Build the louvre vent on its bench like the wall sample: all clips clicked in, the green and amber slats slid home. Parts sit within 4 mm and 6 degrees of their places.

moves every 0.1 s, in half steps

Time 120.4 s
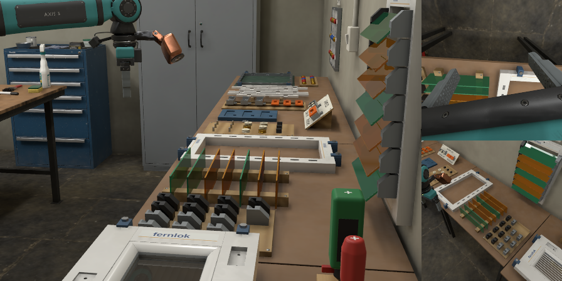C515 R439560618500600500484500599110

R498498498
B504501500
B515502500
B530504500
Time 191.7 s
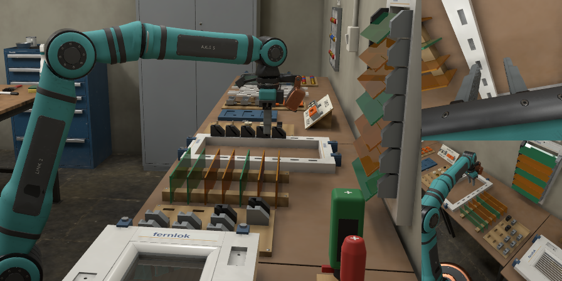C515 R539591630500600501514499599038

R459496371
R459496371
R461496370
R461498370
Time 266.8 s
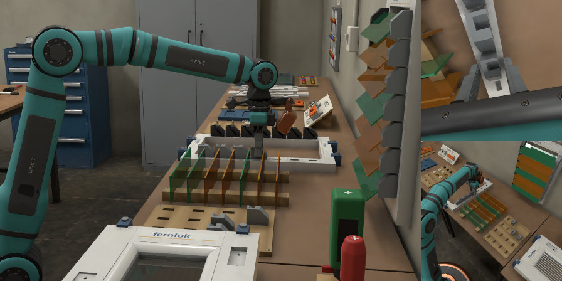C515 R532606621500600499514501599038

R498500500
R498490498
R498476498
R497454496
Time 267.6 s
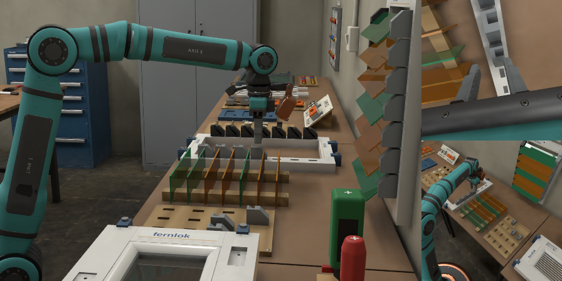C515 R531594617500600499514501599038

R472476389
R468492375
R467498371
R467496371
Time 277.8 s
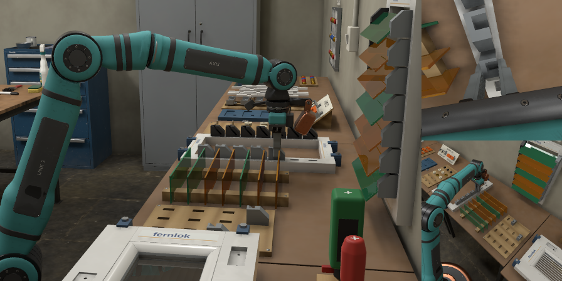C515 R545606620501600500514500599021

R498522498
R498510498
R498500498
R498492498
hold
R498490498
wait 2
R498494498500498500517
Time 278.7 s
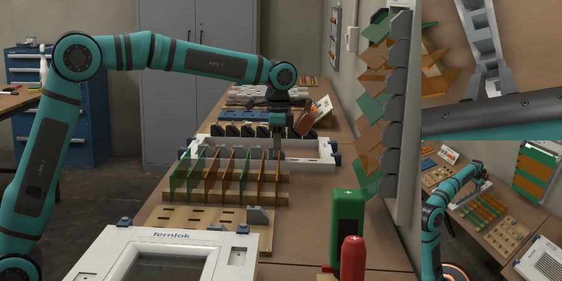C515 R545606620500600500514500599021

R498498498
hold
hold
R498490500
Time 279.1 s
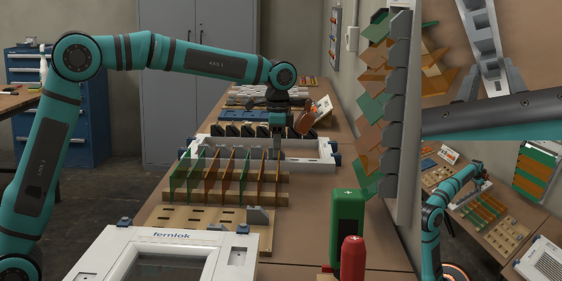C515 R545606620500600500514500599038

R498476498
R497452496
R497434490
R488426469
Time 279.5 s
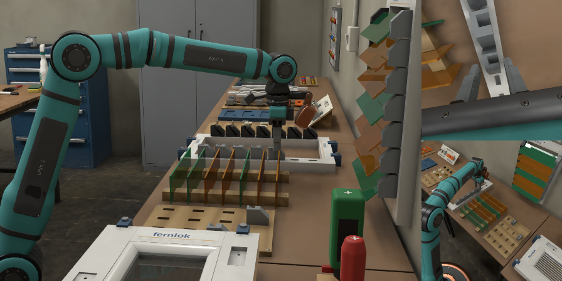C515 R545601619500600500513500599038

R478434442
R467454408
R460476386
R457492375
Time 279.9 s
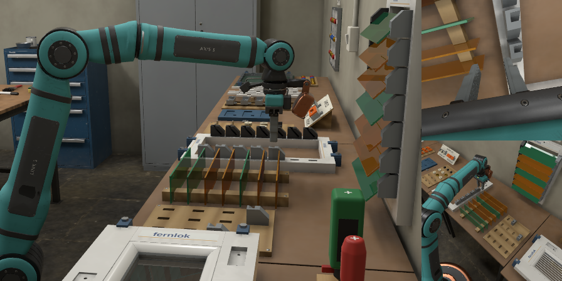C515 R541591606500600500514499599038

R454498373
R454498373498500500500
R456498373
R456498373
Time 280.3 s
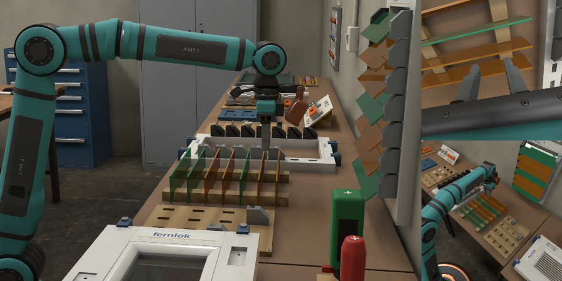C515 R533591583500600500514500599038

R456498373
R454498373
R454496373
R454496373
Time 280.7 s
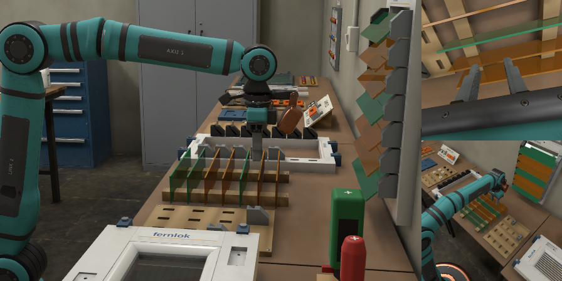C515 R525591561500600500514500599038

R456498373
R456498373
R454498373
R454498373
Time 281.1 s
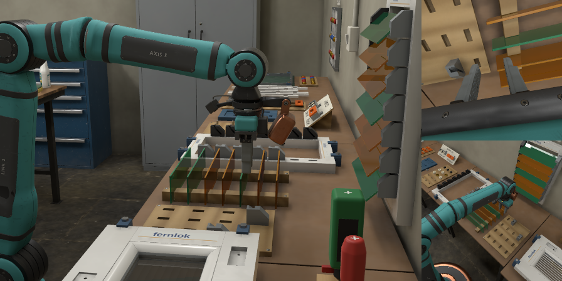C515 R518591538500600500514499599038

R454498373
R454498373
R454496373
R457496375
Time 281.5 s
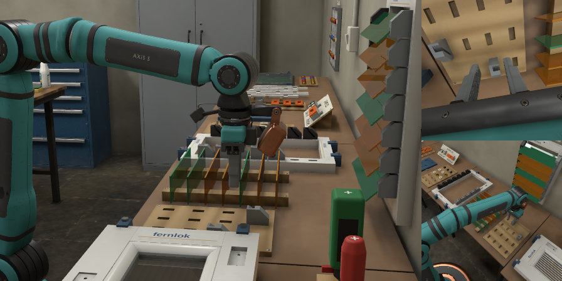C515 R510591515500600501514499599038

R457498379
R463512394
R470524415
R481536448
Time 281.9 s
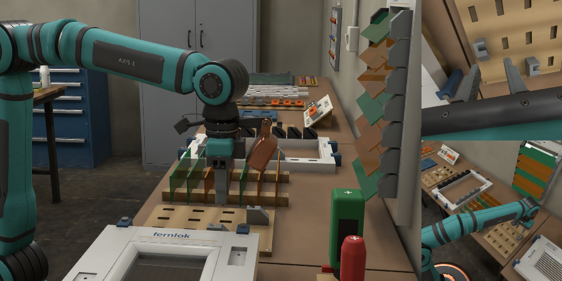C515 R503593496500600501514499599038

R491536475
R495524495
R498510500
hold
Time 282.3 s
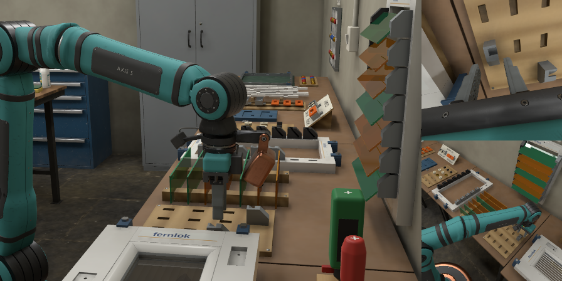C515 R502598492500600500514500599038

hold
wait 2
R499496504
hold
hold
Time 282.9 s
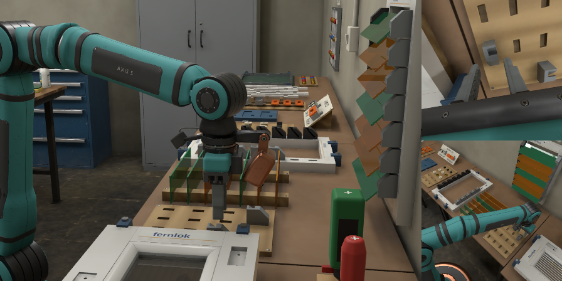C515 R502598493500600500514500599038

hold
R496510503
R496526503500502500500
R498544502
R498552502
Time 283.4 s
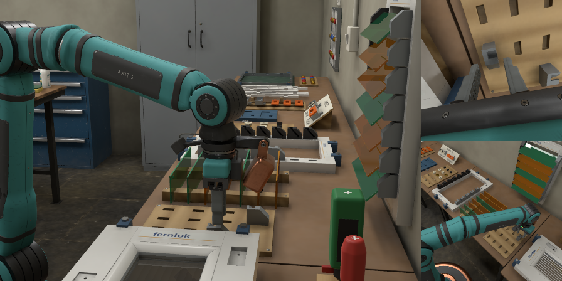C515 R502602493500600500514500599038

R498550502
R496540503
R498522502
hold
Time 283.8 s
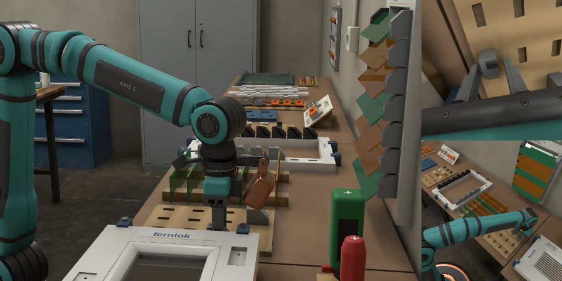C515 R502610493500600500514500599038

hold
R498498500500500500462
hold
hold
